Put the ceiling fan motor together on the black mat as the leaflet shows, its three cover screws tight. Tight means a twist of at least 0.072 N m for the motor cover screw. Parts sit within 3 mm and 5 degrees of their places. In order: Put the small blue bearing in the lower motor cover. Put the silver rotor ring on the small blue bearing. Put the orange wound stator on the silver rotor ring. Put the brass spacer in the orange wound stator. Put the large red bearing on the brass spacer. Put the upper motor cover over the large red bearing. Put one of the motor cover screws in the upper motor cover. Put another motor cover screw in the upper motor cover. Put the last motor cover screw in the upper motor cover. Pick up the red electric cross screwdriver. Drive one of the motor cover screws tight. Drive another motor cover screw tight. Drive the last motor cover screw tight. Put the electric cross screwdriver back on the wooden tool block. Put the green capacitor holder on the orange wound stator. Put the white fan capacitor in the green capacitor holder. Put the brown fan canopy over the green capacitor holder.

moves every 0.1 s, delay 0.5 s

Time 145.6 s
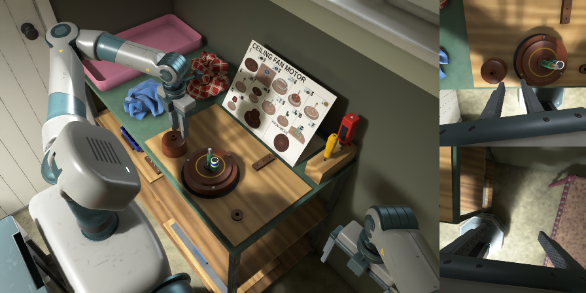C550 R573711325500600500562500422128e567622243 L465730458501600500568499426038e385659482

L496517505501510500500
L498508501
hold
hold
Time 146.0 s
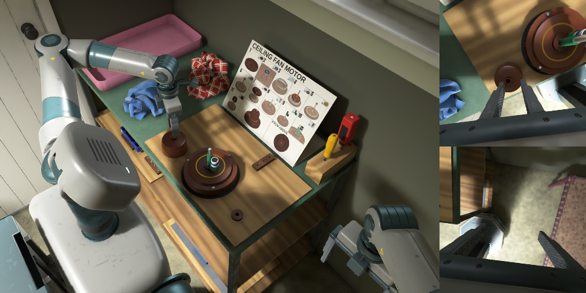C550 R573711325500600500562500422128e567623243 L458741470500600500530500405038e374667480

hold
L500505499
L500511499
L499515499
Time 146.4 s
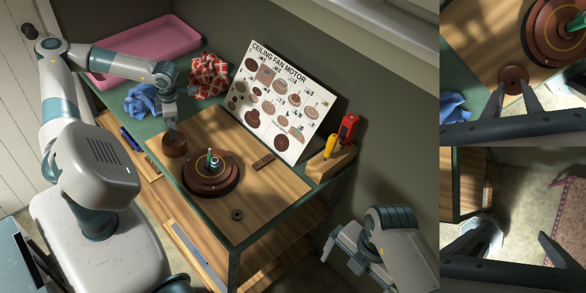C550 R573711325500600500562500422128e567622243 L457748472500600500518500402038e373669480

L499514500
L499509499
hold
hold
hold
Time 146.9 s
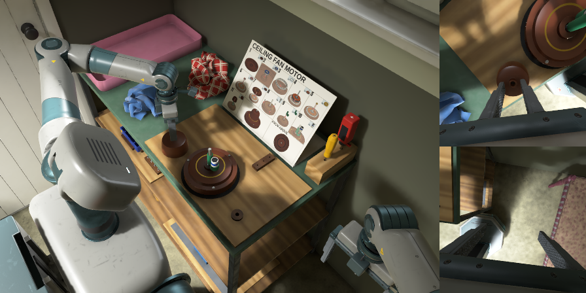C550 R573711325500600500562500422128e567622243 L457749472500600500518500402038e373670480

L499499499500501500473
hold
hold
hold
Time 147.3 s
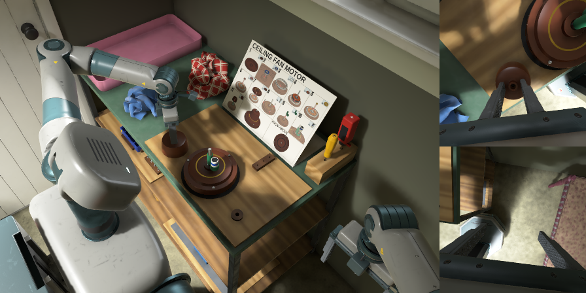C550 R573711325500600500562500422128e567622243 L456753472500600500518500402038e373671480

hold
hold
L500489499
L501476498
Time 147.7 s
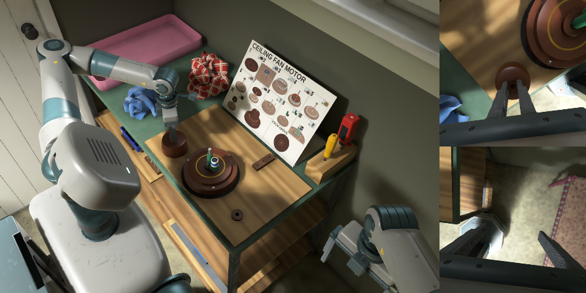C550 R573711325500600500562500422128e567622243 L456753472500600500518500402021e373671480

L503459497
L506448494e506483501
L510443490e511479503
L515442486e519473504
L522446480
L527450475
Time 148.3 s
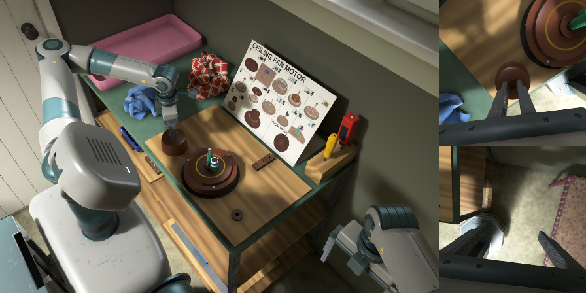C550 R573712325500600500562500422128e567622243 L457749472500600500518500402021e373671480

L533457470
L537464466
L541474463e552471505
L543482461e555473503
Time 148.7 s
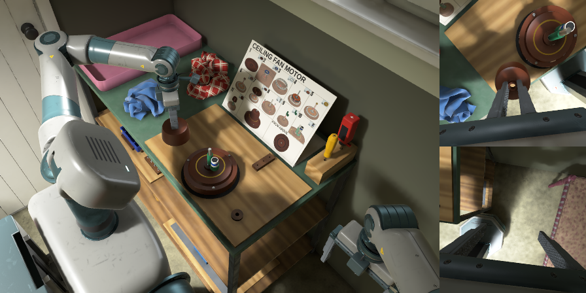C550 R573711325500600500562500422128e567622243 L460730468500600501518500402021e375664480

L544491460e558477501
L542498461e557482499
L534504468e547490499
L524507477e533495499
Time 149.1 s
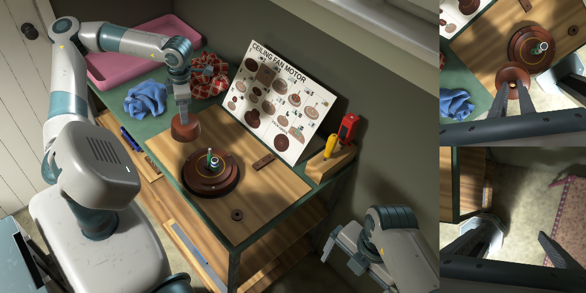C550 R573712325500600500562500422128e567622243 L472716459500600501518501402021e388655482

L513506487
hold
hold
hold
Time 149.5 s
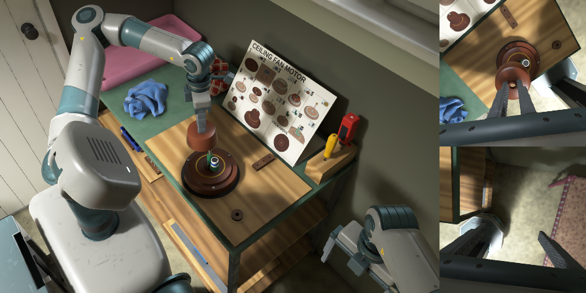C550 R574712325500600500562500422128e567622243 L486714446499600501518501402021e408646482

hold
hold
hold
L499510499
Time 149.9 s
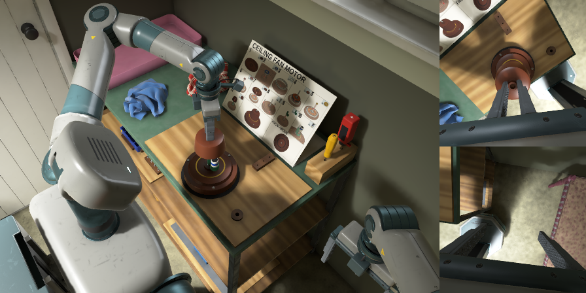C550 R574712325500600500562500422128e567622243 L491716441500600500518500402021e417644482

L499521499
L498533499
L499536500499500500500
L498531500e504514503
L499523500e503510502
L499517499
L499516499
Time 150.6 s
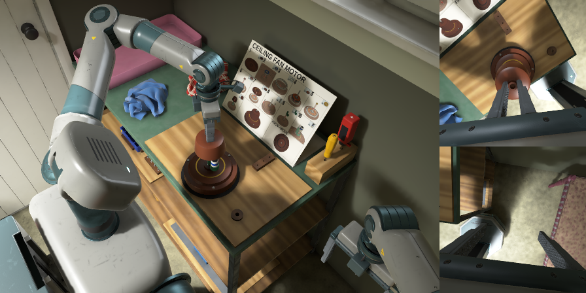C550 R574712325500600500562500422128e567622243 L491718441500600500518500402021e417646482

L499518499
L499518500
L499513500
hold
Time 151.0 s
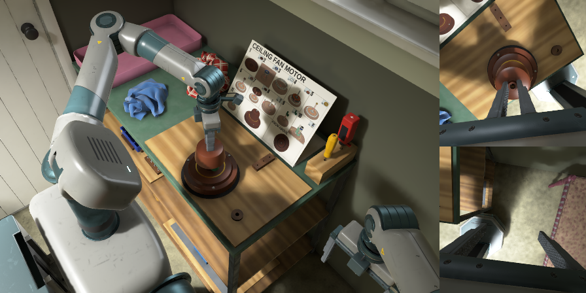C550 R574712325500600500562500422128e567622243 L491729441499600499518500402021e418651484

L499502499
hold
hold
hold
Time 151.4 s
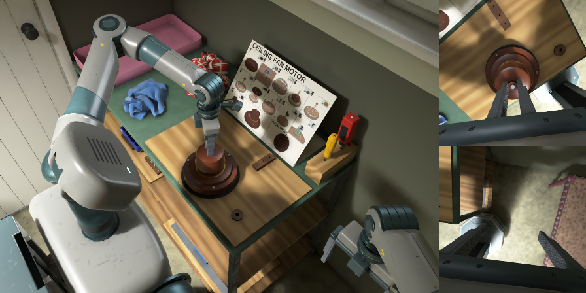C550 R574712325500600500562500422128e567622243 L491736441499600499518500402021e419655484

hold
L499499500500500500513
hold
hold
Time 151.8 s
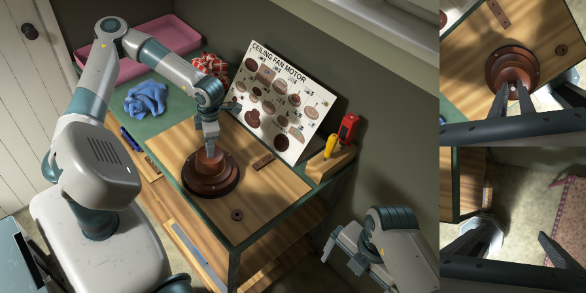C550 R574712325500600500562500422128e567622243 L491737441500600499518500402021e419656484

hold
hold
hold
L499490499
L499480500
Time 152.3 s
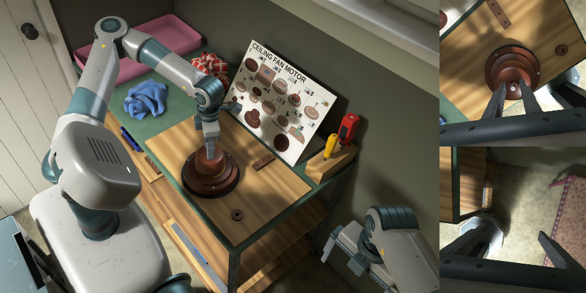C550 R574712325500600500562500422128e567622243 L491737441499600500518500402034e419656484

L495470505
L490464511500500500540e481484498
L484459517500500500540
L481456522500500500532
L479457524
L479460524
L482469521501500500500
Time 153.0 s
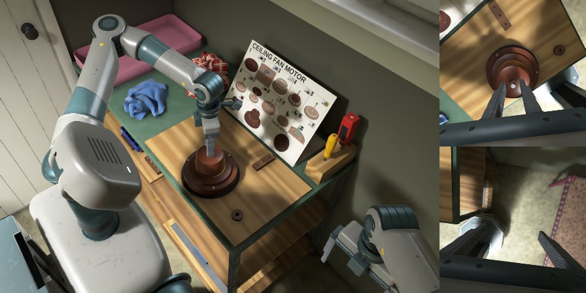C550 R574712325500600500562500422128e567622243 L491732441500600500518500402034e418653484

L486479516
L491489510
hold
hold
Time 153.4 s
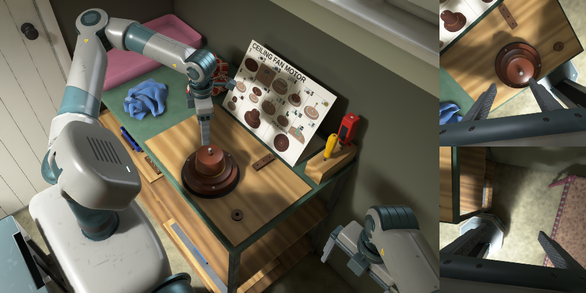C550 R573712325500600500562500422128e567622243 L485718448500600499518499402080e408649483

hold
hold
hold
hold
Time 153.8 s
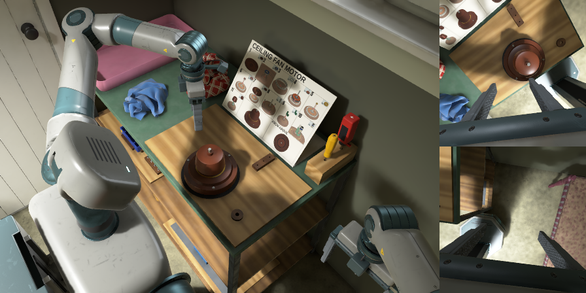C550 R573711325500600500562500422128e567622243 L480710454500600500518500402080e400648483

hold
hold
hold
hold
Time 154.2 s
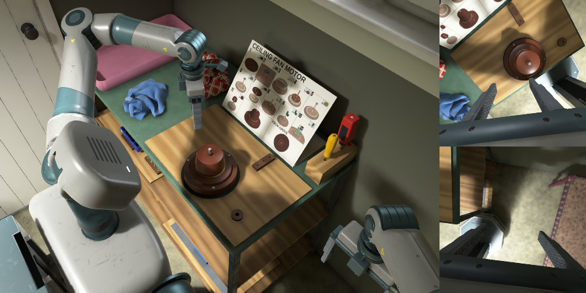C550 R574712325500600500562500422128e567622243 L480710455500600500518500402080e400648483

hold
hold
hold
hold
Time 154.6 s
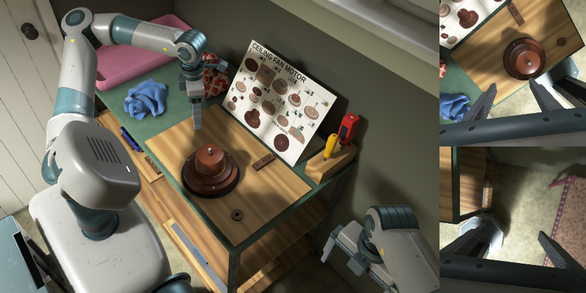C550 R574712325500600500562500422128e567622243 L480710455500600500518500402080e400648483

done
